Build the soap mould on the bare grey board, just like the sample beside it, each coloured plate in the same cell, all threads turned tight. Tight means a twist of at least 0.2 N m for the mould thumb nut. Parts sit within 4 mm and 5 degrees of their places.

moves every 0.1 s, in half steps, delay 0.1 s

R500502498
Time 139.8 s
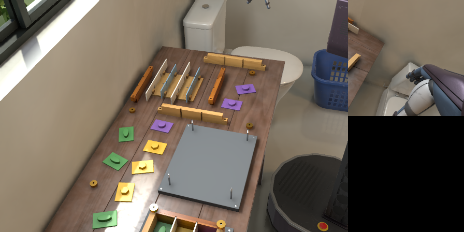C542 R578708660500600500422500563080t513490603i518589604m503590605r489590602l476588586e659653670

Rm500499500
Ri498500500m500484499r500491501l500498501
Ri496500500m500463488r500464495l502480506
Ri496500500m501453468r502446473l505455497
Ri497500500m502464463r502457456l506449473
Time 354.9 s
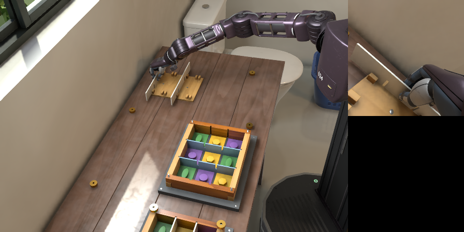C542 R463757601487599504406487531000t513535604i520545606m505546605r492534551l483533547e556701603

R518426451499500498500r500500498l500500498e505458520
R530444421499500494500
R537468400498500491500
R542488389497500489500r499501499l500501499
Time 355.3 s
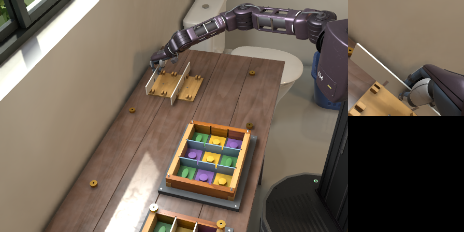C542 R466745593488599504406488531000t513535604i520545606m505546605r492534549l482533544e557694606

R542492389496500491500
R542492389496500491500e480492474
R542492389496500491500e475492467
R542492389497500489500i494477487r500501499l500501499e471484460
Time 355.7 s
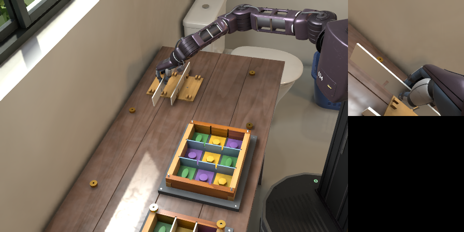C542 R474742571495600501405494531000t513535604i520545606m505546605r491535548l482534544e554694603

R542494387497500489500e466468453
R540492388496500491500e464454446
R542492389498500491500e465444440
R542492389499498489500
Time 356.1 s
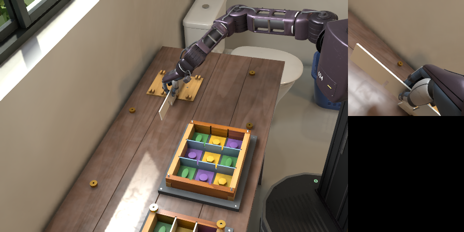C542 R482741549501600499405501532000t513535604i520545606m505546605r491536547l482535543e548689594

R542492389497498489500
R542492387496500491500
R542492389496500491500
R541492391496500491500
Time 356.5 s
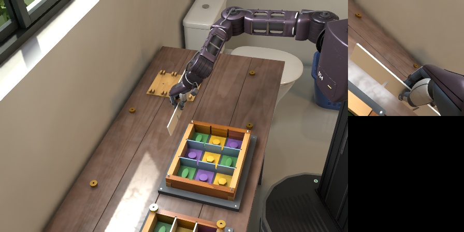C542 R490739527508600497405508531000t513535604i520545606m505546605r491536547l482535543e542685580

R542492389496500491500e496372384
R542492389498500491500e503378377
R538486396498504493500e508430391
R540496395496502491500e507490411
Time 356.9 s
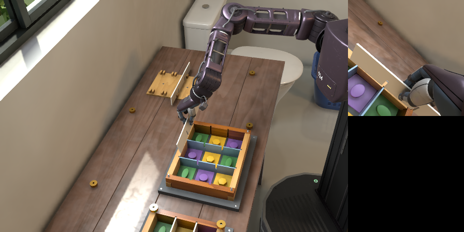C542 R498738505514599495406514531000t513535604i520545606m505546605r491536547l482535543e540669559

R535502410496500491500
R524514434
R516524459
R508524483
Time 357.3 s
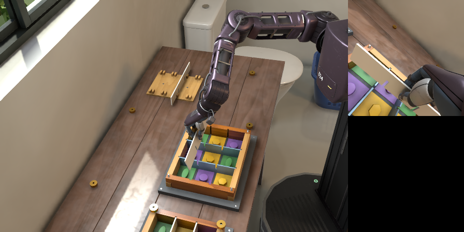C542 R504738487519598493407521531000t513535604i520545606m505546605r491536547l482535543e541670543

R503518495
R502514500
R502510499
hold
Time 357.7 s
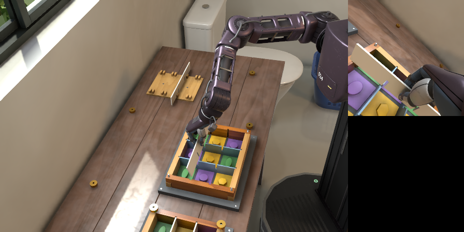C542 R505742484519598493407520531000t513535604i520545606m505546605r491536547l482535543e541673541

hold
hold
R502504500
R500510500500502502500
R500512500501502504500
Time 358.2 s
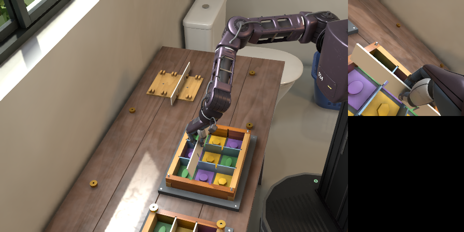C542 R505743484519598493407520531000t513535604i520545606m505546605r491536547l482535543e541673541

R500512500501502506500
R502510499
R502510499
R502508499
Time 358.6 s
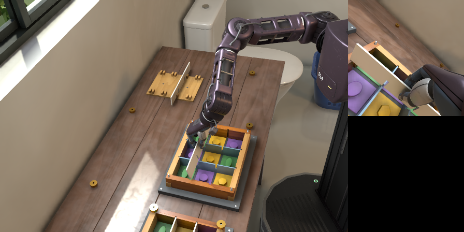C542 R505745484516598493407518532000t513535604i520545606m505546605r491536547l482535543e541674541

R502508500
R500506500
R500506500
R500504500501500504500
